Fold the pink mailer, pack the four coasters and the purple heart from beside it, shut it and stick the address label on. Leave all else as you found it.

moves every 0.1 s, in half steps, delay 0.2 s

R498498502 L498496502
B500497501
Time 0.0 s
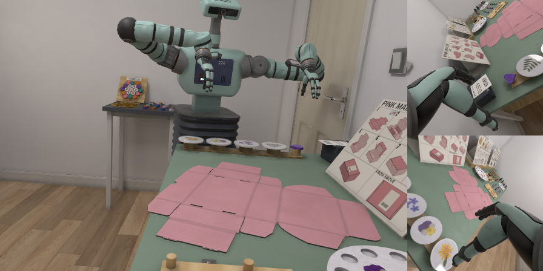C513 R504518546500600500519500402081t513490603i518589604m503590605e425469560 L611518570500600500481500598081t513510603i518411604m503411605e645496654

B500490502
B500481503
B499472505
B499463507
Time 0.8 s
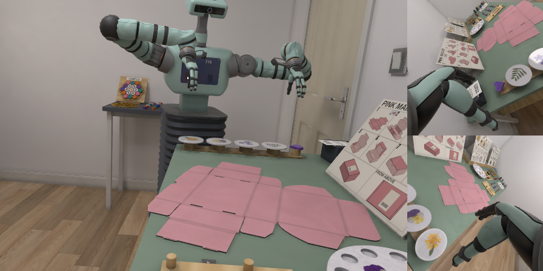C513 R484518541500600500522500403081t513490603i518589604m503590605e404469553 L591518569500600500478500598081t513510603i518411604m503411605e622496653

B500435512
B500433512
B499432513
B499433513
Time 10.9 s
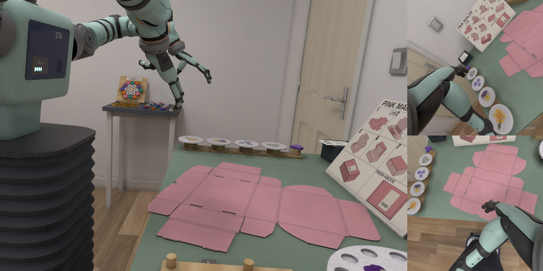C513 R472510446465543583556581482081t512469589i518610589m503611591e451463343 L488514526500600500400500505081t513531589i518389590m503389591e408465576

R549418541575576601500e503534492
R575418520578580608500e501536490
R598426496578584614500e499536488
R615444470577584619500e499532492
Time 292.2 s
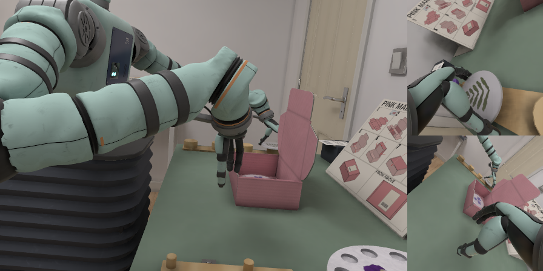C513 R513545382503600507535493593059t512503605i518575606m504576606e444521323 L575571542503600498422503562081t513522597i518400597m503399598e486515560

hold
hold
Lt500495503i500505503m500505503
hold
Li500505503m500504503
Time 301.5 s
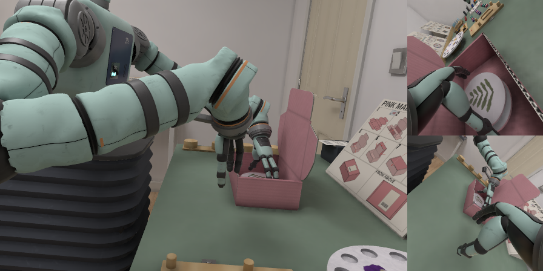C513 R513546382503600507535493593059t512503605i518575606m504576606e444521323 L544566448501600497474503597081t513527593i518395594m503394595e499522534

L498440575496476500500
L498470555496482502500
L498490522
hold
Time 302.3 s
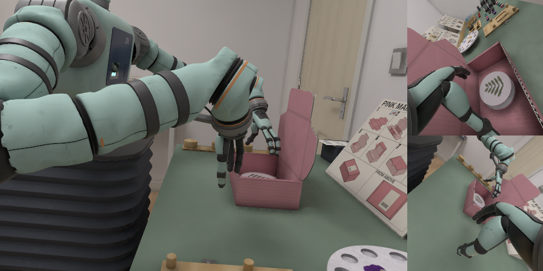C513 R514546381503600507535493593059t512503605i518575606m504576606e444521323 L543553467501600493453506588081t513526594i518397595m503396596e495515550

L496492613494462503500i500512508m500512508
L498494611494462503500t500493504i500513506m500512505
L499496609494462503500t500495503i500514504m500512503
L503498608494460503500t500496502i500512502m500512501
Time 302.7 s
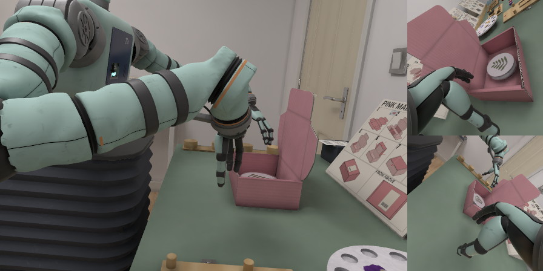C513 R513545382503600507536493593059t512503605i518575606m504576606e444521323 L543551491503599489430510570081t513515601i518411604m503411605e480511567

L507500608494456503500t500495502m500511500
L515502609492452501500t500491503i500505500m500504500
L525502606492450501500t500489502m500503500
L538502597492446503500
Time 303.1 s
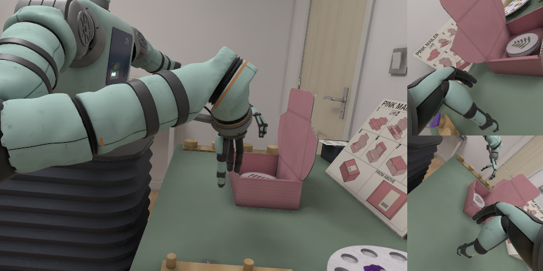C513 R513545382503600507535493593059t512503605i518575606m504576606e444521323 L545552512505599484412512546076t513510603i517421605m503422605e465505577

L553504587492442503500m500502500
L570506573492438503500t500496500
L580506556492438501500i500503500m500502500
L591506539492438501500t500487501i500509501m500505500
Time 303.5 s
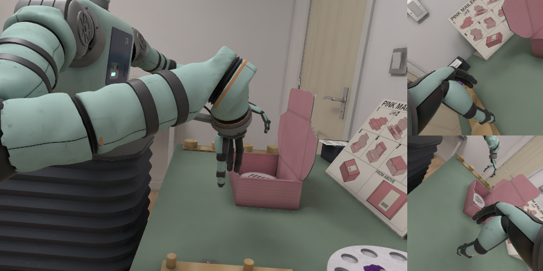C513 R513545382503600507536493593059t512503605i518575606m504576606e444521323 L556553532510598481401511503065t513500605i517423605m503423605e464506577

L601508528492438501500t500498500i500502500m500501500
L606508517492438501500t500501500i500497500m500499500
L606508509492440501500m500497500
L605508507492442501500
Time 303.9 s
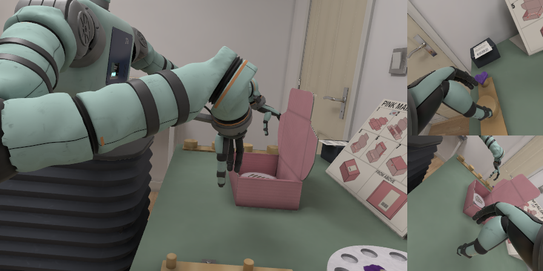C513 R513545382503600506535493593059t512503605i518575606m504576606e444521323 L578555540518596480410507457057t513495605i517427606m503425605e479515565

L599506506494446501500
L558500500498466500500
L517496494
hold
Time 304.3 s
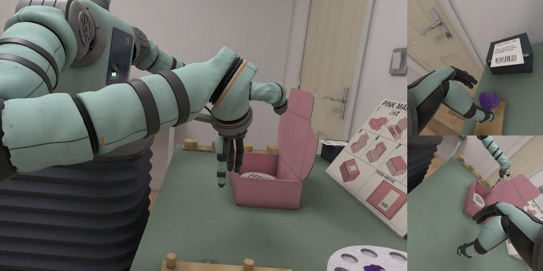C513 R514546382503600507535493593059t512503605i518575606m504576606e444521323 L598558542523596481431502427063t513498605i517423606m503423605e497515546

hold
hold
hold
L498498496
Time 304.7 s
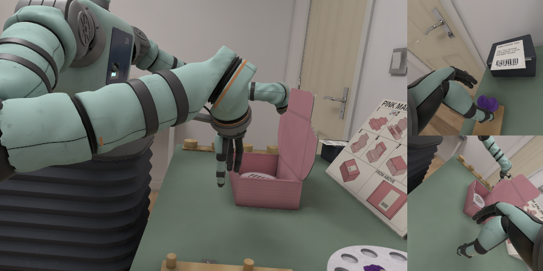C513 R513545382503600507536493593059t512503605i518575606m504576606e444521323 L598557542524596482432503427063t513498605i517423606m503423605e498515545

hold
hold
L498496500
hold
hold
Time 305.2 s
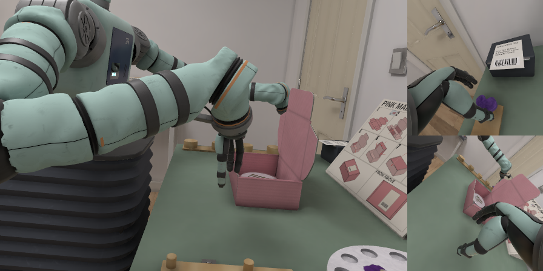C513 R513545382503600507535493593059t512503605i518575606m504576606e444521323 L598557541524596482432503427063t513498605i517423606m503423605e498515545

L494524503t500497500i500504500m500505500
L492550503
L494544503m500505500
L496528502t500497500i500504500m500505500
L496512500i500504500m500505500
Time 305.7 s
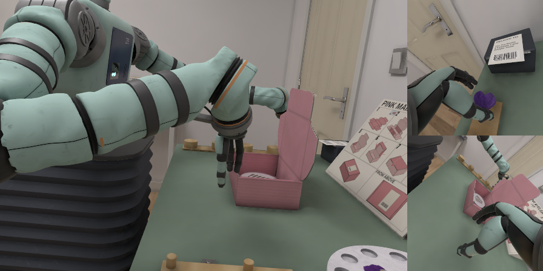C513 R513545382503600507536493593059t512503605i518575606m504576606e444521323 L598565542523596482432503427057t513496605i517426606m503427605e497517544

L498502500t500497500i500504500m500505500
L498498500t500497500i500504500m500505500
Li500504500m500505500
Lt500497500i500505500m500505500
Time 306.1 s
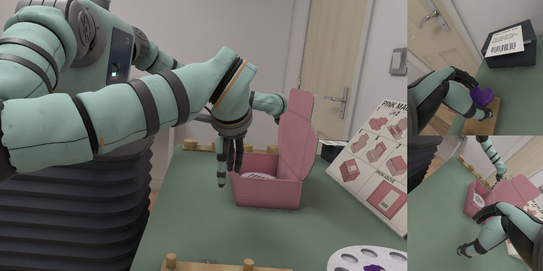C513 R513545382503600507535493593059t512503605i518575606m504576606e444521323 L598568542523596482432503427049t513493605i517431606m503433606e497518543

Lt500497500i500505500m500505500
Lt500502500i500505500m500501500
Li500506500
Li500506500
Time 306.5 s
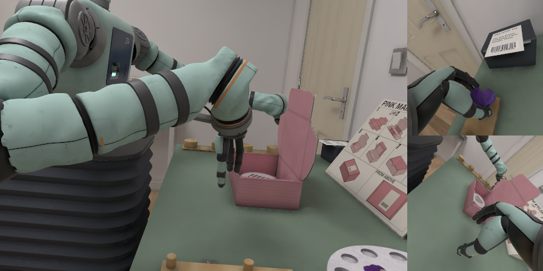C513 R513545382503600507535493593059t512503605i518575606m504576606e444521323 L598568542523596482432503427043t513492605i517436606m503437606e497518543

Li500501500m500501500
Lt500495499i500502499m500502499
Lt500489499i500504499m500504499
L496496500t501487499i500507498m500504499
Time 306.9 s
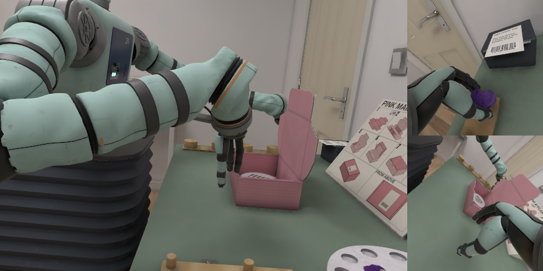C513 R513545382503600507535493593059t512503605i518575606m504576606e444521323 L598568542523596482432503427044t513495605i517440606m503438606e497518543

L496494502t501489499
Lt501488499i500509498m500506499
hold
hold
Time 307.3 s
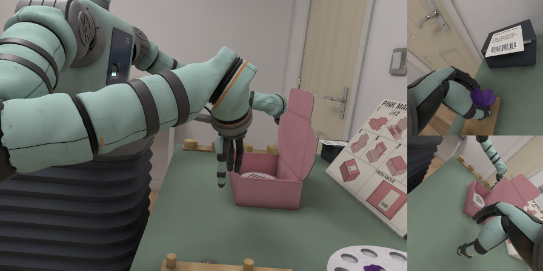C513 R513545382503600507535493593059t512503605i518575606m504576606e444521323 L598567542523596482432503427040t513492604i518440605m503439605e497518543

L496488500t500488499
L494474501
L482448498500506500500
L461428496500516500500
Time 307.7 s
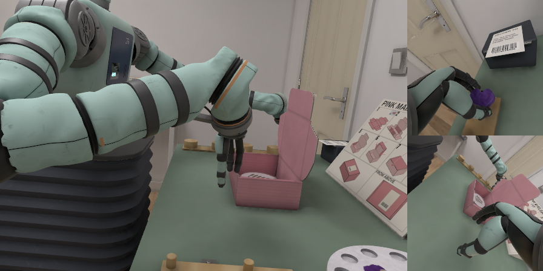C513 R513545382503600507535493593059t512503605i518575606m504576606e444521323 L597566542523596483432503427039t513492604i518442605m503439605e497518544

L433440495500530500500e446490578
L409464491498540500500
L396482491498546502500
L394488489498548502500
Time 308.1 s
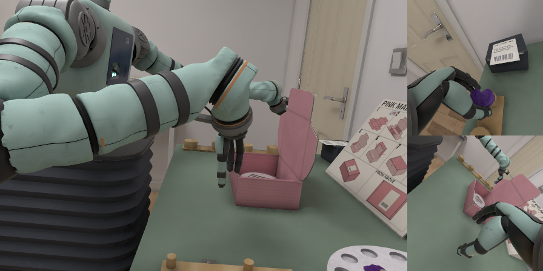C513 R513545382503600507535493593059t512503605i518575606m504576606e444521323 L584553540520596479419504442039t513492604i518442605m503439605e484516560

L395492481498550502500
L397494473498550502500
L405494460498550502500
L416494442498552502500
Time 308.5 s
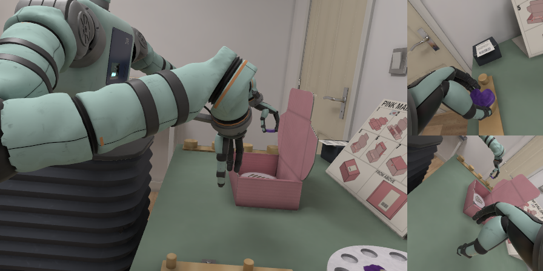C513 R513545382503600507535493593059t512503605i518575606m504576606e444521323 L561552536511596473403504475039t513492604i518442605m503439605e466511575

L430496425498550502500
L446496411498546502500
L464496401498542502500
L477494396498536500500
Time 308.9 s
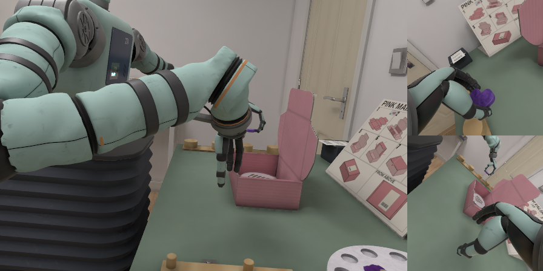C513 R513545382503600507536493593059t512503605i518575606m504576606e444521323 L547551523502596471400504507039t513492604i518442605m503439605e461509578

L489494393498532500500
L495496392500528500500
L499496394500526500500
L501496395498524500500
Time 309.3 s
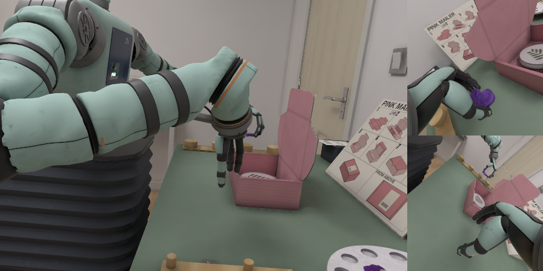C513 R513545382503600507535493593059t512503605i518575606m504576606e444521323 L543551500494596472406504533039t513492604i518442605m503439605e472515570

L499496396498524500500
L499496396500522500500
L499498394500518500500
L497500396498514500500i499506499m501506498
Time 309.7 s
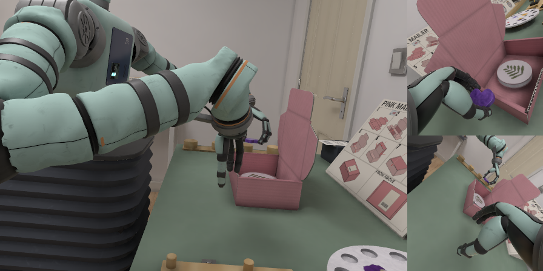C513 R513545382503600507535493593059t512503605i518575606m504576606e444521323 L543551473488596474414503552039t513492604i518442605m503439605e486520557

L497502398498508498500
L496502404500504498500
L496500442
L498498484
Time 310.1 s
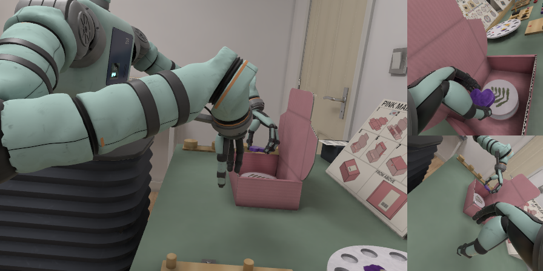C513 R513545382503600507535493593059t512503605i518575606m504576606e444521323 L544552453485596475419503558039t513492604i518442605m503439605e496523540

hold
hold
hold
hold
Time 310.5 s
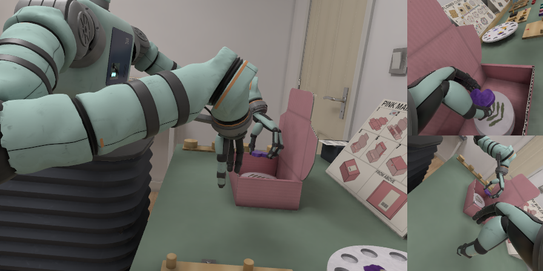C513 R513545382503600507535493593059t512503605i518575606m504576606e444521323 L543552448486596475419503558039t513492604i518442605m503439605e497523538

hold
hold
hold
L498522502
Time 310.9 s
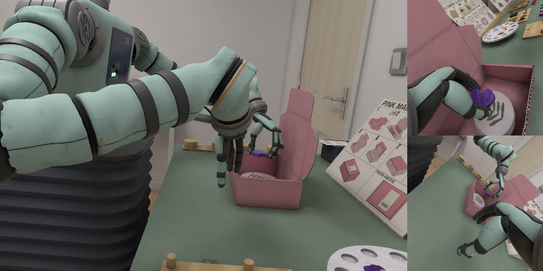C513 R513546382503600507536493593059t512503605i518575606m504576606e444521323 L544552448486596475419503558039t513492604i518442605m503439605e497523538

L498546502
L498554502
L498550502
L498536500e485524492
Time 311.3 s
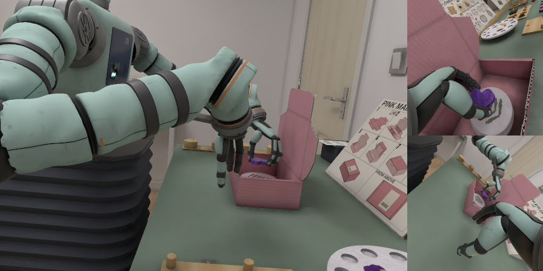C513 R513546382503600507536493593059t512503605i518575606m504576606e444521323 L544561448486596475419503558039t513492604i518442605m503439605e495527537

L498518500
L498508502
L498504502
hold
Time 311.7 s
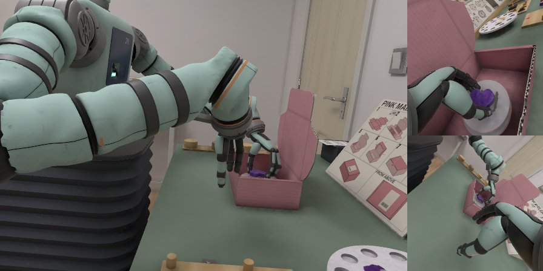C513 R513545382503600507535493593059t512503605i518575606m504576606e444521323 L544567448486596475419503558039t513492604i518442605m503440605e492531536

hold
R520482522498486496500t500501500i500499500m500498500 Lt500491499i499505499m501504499
R543468542495472494500t500503500i500497500m500495500 Lt500497500i500502500m500501500
R549464549493470495500 L498500502t500501500i500499500m500499500
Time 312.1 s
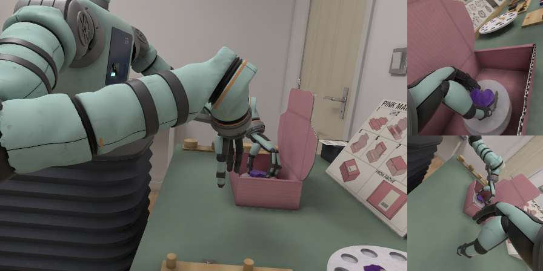C513 R516543385504600506528493596058t512504605i518575606m504575606e448521324 L544567448486596475419504558039t513492604i518442605m504439605e492531536

R547464549493470493500t500503500i500497500m500496500 L498492502500504500500t500501500i500498500
R547464547493468493500t500503500i500497500 L496454502503522494500t500501500i500498500m500497500
R547464549495468492500t500503500i500499500 L496412504505540487500t500502500i500497500m500497500
R545462548495470492500t501515499i499491500m500494499 L502398518508554485500t500504500i500493500m500493500
